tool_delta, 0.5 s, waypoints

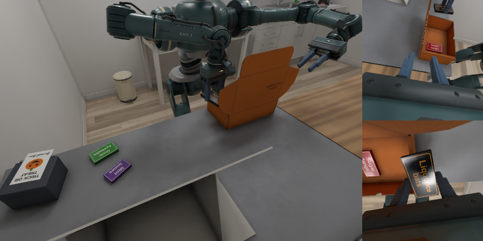R 109 363 603, -2 100 0, -83 -1 -56, 54. L 470 292 670, -75 57 -34, -40 1 92, 34. Base. Camera 489, -3 63 78, 100 5 0

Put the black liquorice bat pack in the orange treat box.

R525412544501501519492 L500500500 B500500500
